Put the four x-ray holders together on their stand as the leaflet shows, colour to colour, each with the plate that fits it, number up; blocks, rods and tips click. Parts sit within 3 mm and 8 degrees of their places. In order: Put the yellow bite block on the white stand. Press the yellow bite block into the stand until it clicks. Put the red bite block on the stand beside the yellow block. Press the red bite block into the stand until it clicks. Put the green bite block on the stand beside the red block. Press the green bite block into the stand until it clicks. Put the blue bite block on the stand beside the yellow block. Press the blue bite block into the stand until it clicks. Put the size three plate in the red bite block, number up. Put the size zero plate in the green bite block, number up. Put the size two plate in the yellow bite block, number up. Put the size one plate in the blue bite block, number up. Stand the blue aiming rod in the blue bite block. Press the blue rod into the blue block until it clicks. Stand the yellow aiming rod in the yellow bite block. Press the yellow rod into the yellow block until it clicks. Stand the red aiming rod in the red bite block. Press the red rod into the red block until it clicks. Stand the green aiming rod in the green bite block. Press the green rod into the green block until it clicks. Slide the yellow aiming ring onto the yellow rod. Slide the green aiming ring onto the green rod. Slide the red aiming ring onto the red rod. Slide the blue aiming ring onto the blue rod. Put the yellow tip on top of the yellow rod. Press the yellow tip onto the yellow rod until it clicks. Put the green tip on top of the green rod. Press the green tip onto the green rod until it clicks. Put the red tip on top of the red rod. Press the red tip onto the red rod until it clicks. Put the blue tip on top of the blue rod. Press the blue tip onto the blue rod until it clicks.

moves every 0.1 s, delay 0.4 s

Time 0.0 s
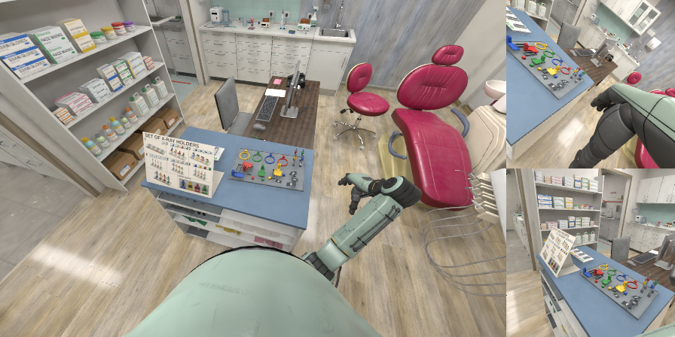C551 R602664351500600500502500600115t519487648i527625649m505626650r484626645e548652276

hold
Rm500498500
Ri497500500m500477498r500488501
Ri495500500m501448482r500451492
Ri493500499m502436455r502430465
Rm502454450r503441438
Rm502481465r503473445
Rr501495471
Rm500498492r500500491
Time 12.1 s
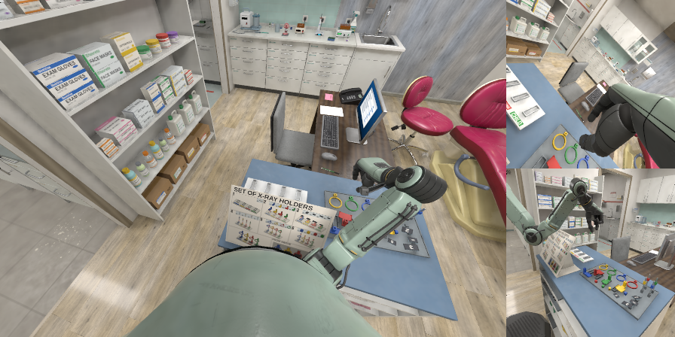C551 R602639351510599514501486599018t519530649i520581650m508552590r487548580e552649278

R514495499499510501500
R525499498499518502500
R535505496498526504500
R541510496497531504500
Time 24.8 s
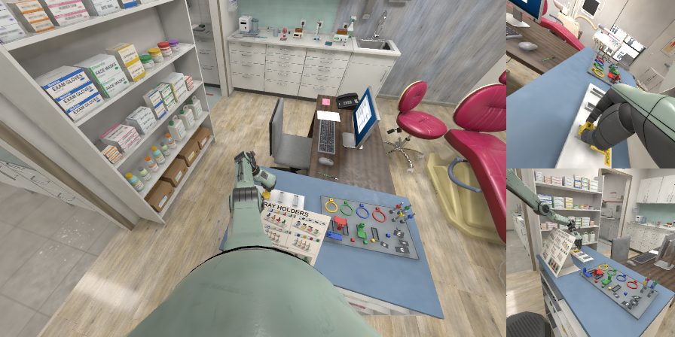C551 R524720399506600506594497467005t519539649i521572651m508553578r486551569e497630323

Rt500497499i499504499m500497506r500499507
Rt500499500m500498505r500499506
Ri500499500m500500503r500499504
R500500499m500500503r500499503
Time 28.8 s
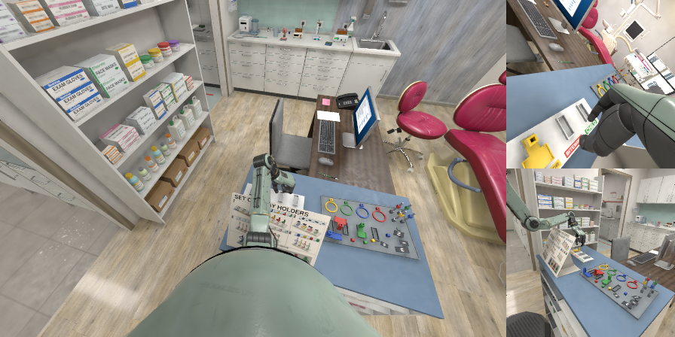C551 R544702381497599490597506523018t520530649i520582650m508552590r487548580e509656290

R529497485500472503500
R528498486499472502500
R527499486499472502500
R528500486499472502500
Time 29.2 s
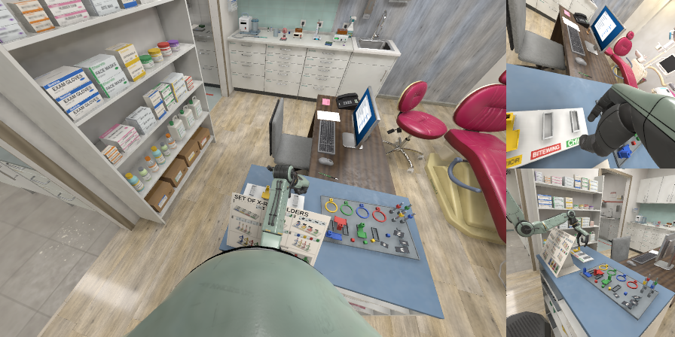C551 R558700374498599488576509564018t519530649i520582650m508552590r487548580e515661278

R528501486498473501500
R528501486498472501500
R529502486498471502500
R530503485498471502500
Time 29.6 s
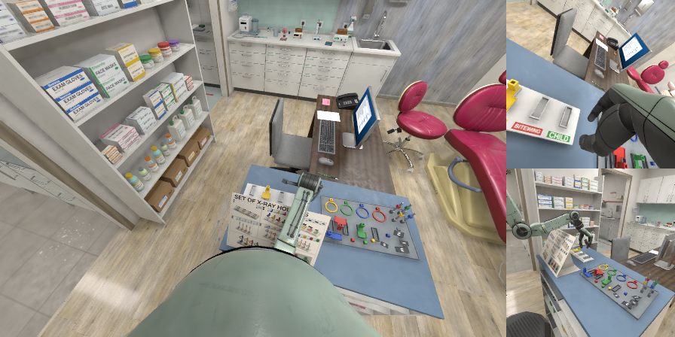C551 R570699368500599486542513590018t519530649i520582650m508552590r487548580e521661275

R531504485497470501500
R531504484497469500500
R531505484497468500500
R532507483497467500500
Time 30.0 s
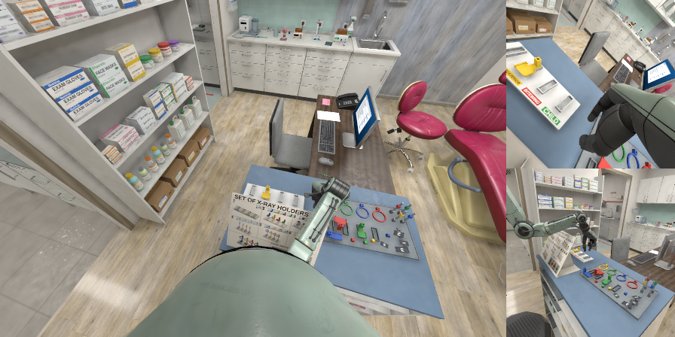C551 R583700362504599484500516599018t519530649i520582650m508552590r487548580e532658277

R533509483497468500500
R532510483497468499500
R530512484497469498500
R527515486498473498500
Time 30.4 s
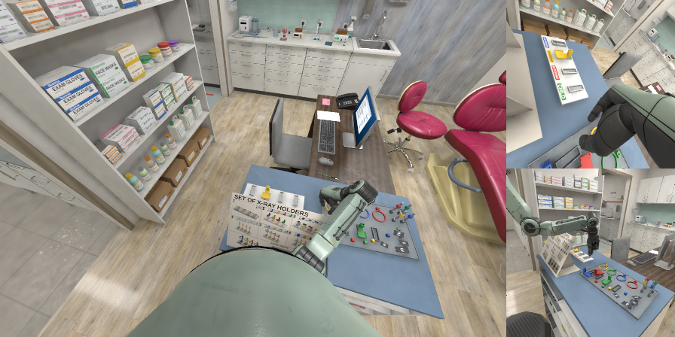C551 R597703355512598484453520586018t519530649i520582650m508552590r487548580e546650283

R522516488498478499500
R515517492499485499500
R508516496499492499500
R502509498
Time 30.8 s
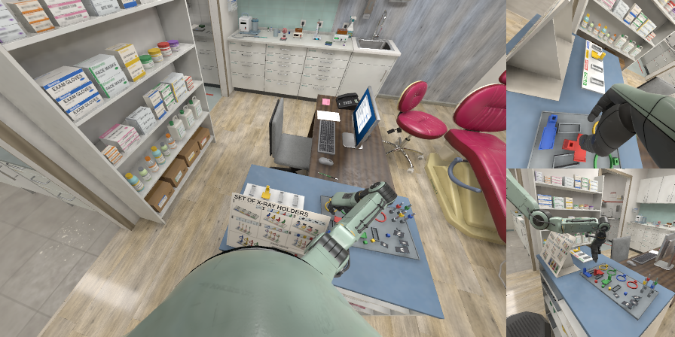C551 R611708348521597488421524556018t519530649i520582650m508552590r487548580e560639289

R500502500
hold
hold
R499504496501499500500
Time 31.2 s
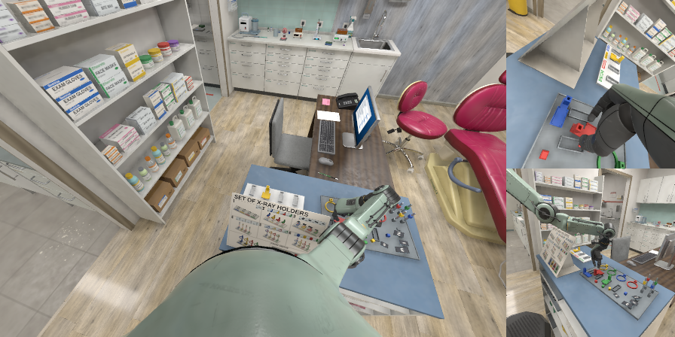C551 R615715346523597490413525543018t519530649i520582650m508552590r487548580e565632292

R498509493
R498513494501500499500
R499513497501500499500
R500513498
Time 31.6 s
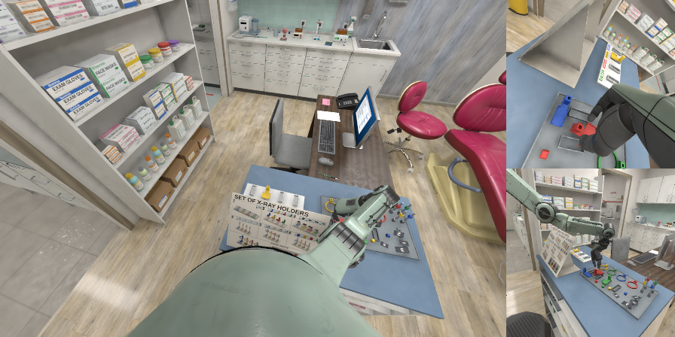C551 R615715345523597490413525543018t519530649i520582650m508552590r487548580e565633291

R501511499
R501506500
hold
hold
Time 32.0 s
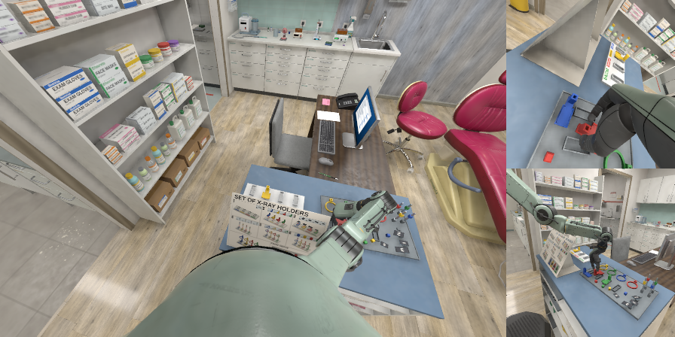C551 R615721344524597491413525543018t519530649i520582650m508552590r487548580e565634290

hold
R499500500t500502500i500498500
Rt500505500i500495500
Ri500495500
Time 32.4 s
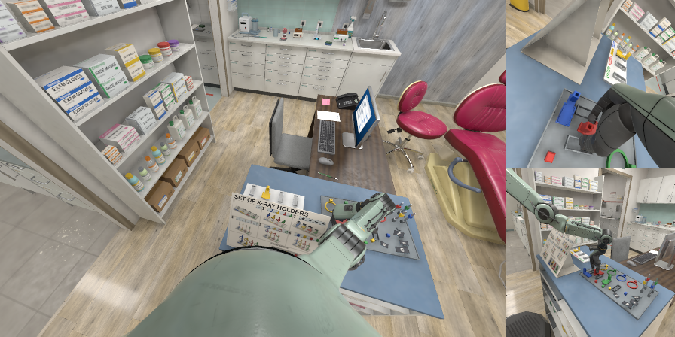C551 R615723344524597492413525543018t519530649i520582650m508552590r487548580e565633291

Rt500505500i500495500
Rt500504500i501495500
Rt500504500i501495500
Rt500504500i501495500
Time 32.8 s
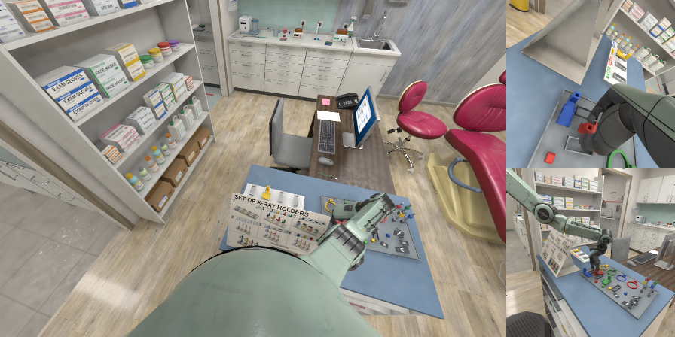C551 R615723344524597491413525543012t520534649i520578650m508552590r487548580e565633290

Rt500505500i501495500
Rt500501500i500498500
Rt500504498i500495498m500500498r500500498
R500499500t500506498i500494498m500499496r500500496
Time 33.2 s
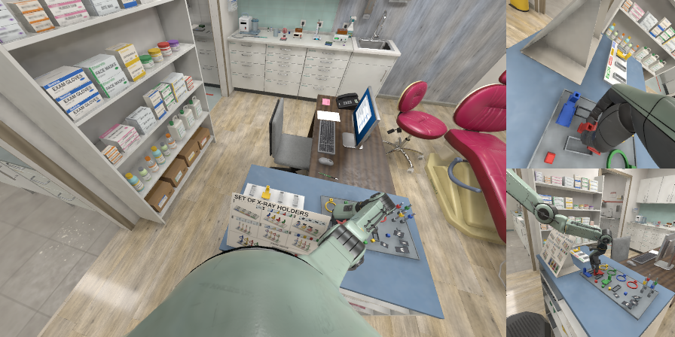C551 R615723344524597492413525543005t520538649i521572650m508552590r487548580e565633290

R500493500t500508498i501493498
R499485501500501500500i501493498m500500496r500500496
R494477504500506500500m500500496r500500497
R489472507500510501500m500500496r500500497
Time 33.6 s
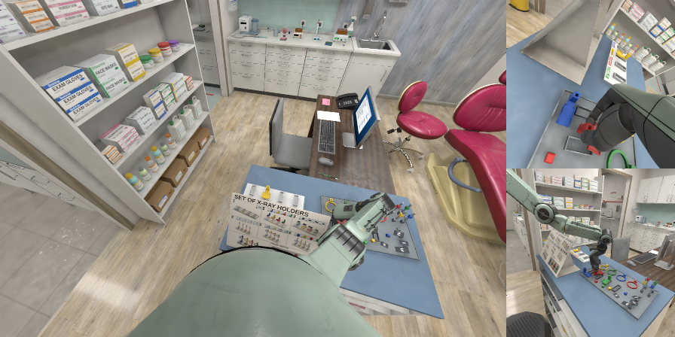C551 R615722344524597492413525543003t520539648i521571650m508552588r487548578e565633290

R486471509500515501500m500500496r500501497
R481475514500524501500
R475481519501530502500t501506499m500501497r500501498
R473486521501533502500
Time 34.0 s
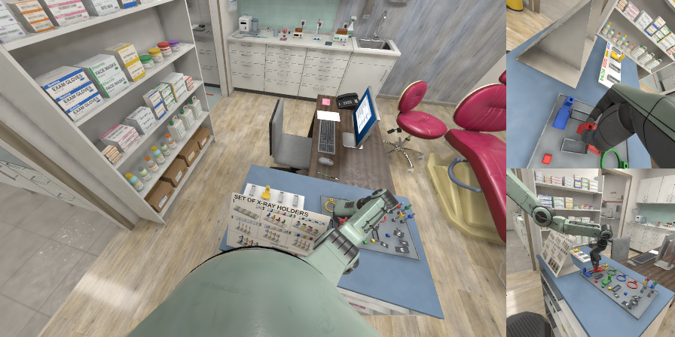C551 R613713345523597490417525550002t519540649i521571650m508552583r487548573e560639288

R473490521501534502500m500501498r500501498
R473494521502534501500
R474496520502534501500
R474498519502533501500
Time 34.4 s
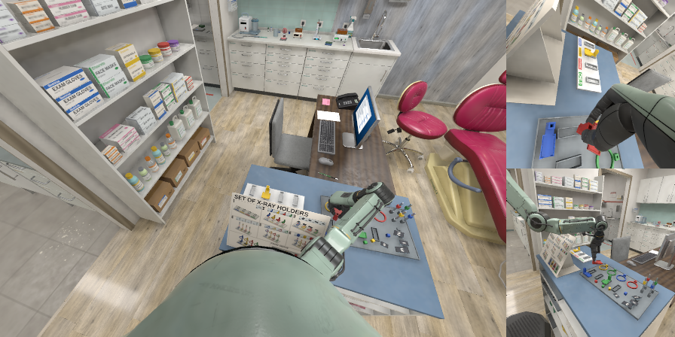C551 R603704352515597483444523580003t519540649i521571650m509553579r487550571e551647284

R475499518502532500500
R476500517502531499500
R476501517502531499500
R476502517502530500500
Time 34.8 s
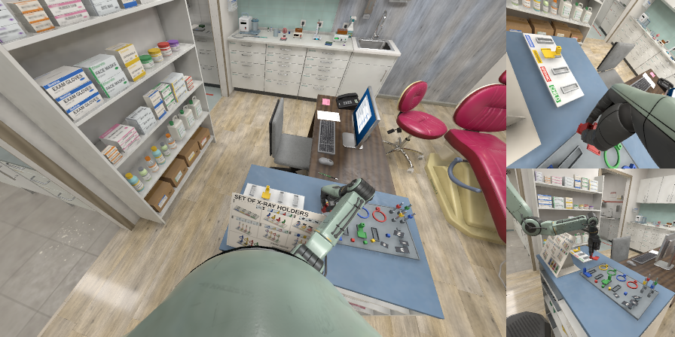C551 R591702361503598480491520597003t519540649i521571650m509553578r487550569e539654281

R477503517502530499500
R477503517502529499500
R477503517502529499500
R477504516502529499500
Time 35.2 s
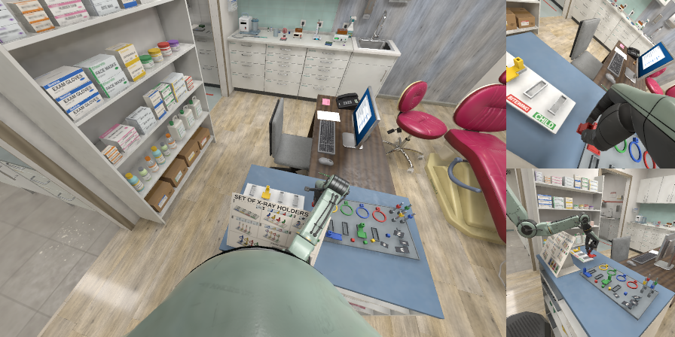C551 R580702368495598483536518591003t519540649i521571650m509553578r487550569e529658279

R476505516501529498500
R476505516501529498500
R477506517501530499500
R477507517501530499500
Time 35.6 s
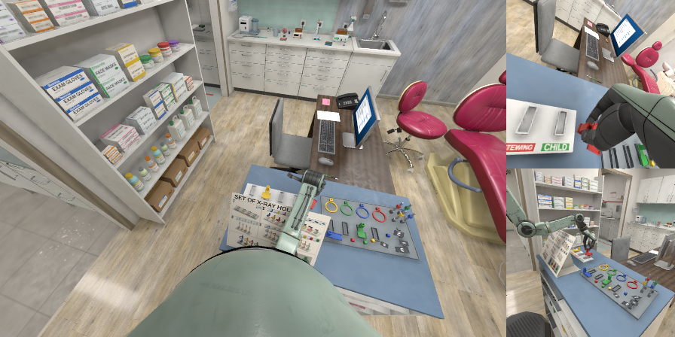C551 R569704376490599489573515567003t519540649i521571650m509553578r487550569e521659281

R476508517500529498500
R476508517500530498500
R477508516500529498500
R479509514500526499500
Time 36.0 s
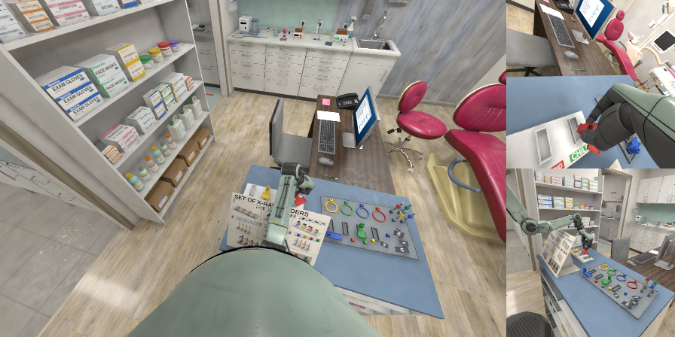C551 R559707383488599496595512528003t519540649i521571650m509553578r487550569e516656290

R482510513500522499500
R487511510500516499500
R492512505500510500500
R497507502500505500500t502507498r500501500
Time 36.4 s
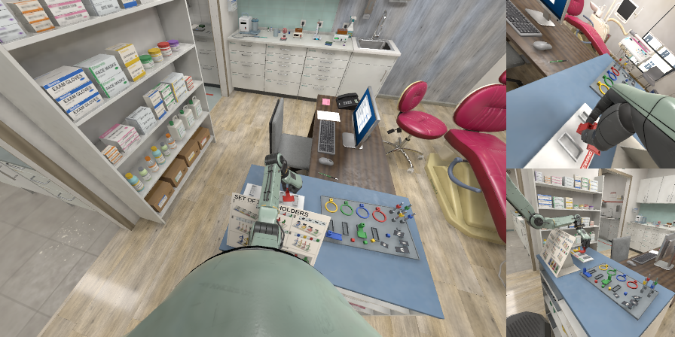C551 R549711390490600501598510486003t519540649i521571650m509553578r487550569e513647304

hold
R500499500
hold
R500501500500500501500
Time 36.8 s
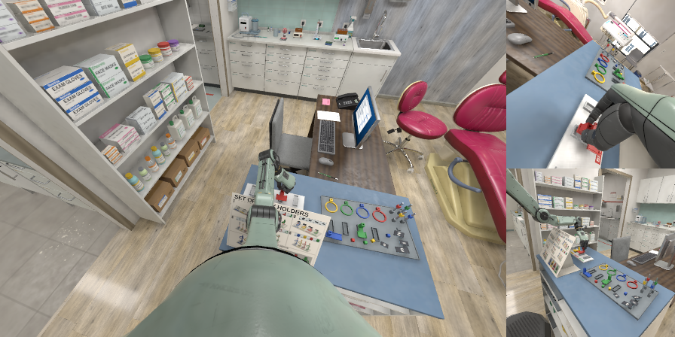C551 R545715393492600502595508469003t519540649i521571650m509553578r487551569e511641313

R502502501498501504500
R503504501496501506500
R502504501497500504500
R500504501
